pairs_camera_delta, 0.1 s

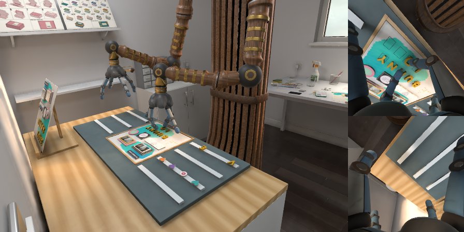R -353 -145 1398, 5 93 36, -79 26 -55, 195, tips 0 -110 179, 146 0 158, 0 109 178, -146 0 158. L -70 50 1160, -2 95 31, 79 -17 58, 32, tips 0 25 178, 146 0 158, 0 -27 179, -144 0 160. Base. Camera 505, -6 -93 -36

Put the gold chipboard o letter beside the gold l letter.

R: position x=+0 y=+0 z=+0 rotation rx=+0.1 ry=+0.0 rz=+0.0 thumb thumb_x=+0 thumb_y=+0 thumb_z=+0 index index_x=-1 index_y=+0 index_z=+0 ring ring_x=+0 ring_y=+0 ring_z=+0 | L: position x=+2 y=-11 z=-9 rotation rx=-0.2 ry=-0.1 rz=+0.2 grip=+7 thumb thumb_x=+0 thumb_y=+7 thumb_z=+3 index index_x=-1 index_y=+0 index_z=+0 middle middle_x=+0 middle_y=-2 middle_z=+0 ring ring_x=-3 ring_y=+0 ring_z=-3 | base forward=+0 left=+0 turn_left=+0.0
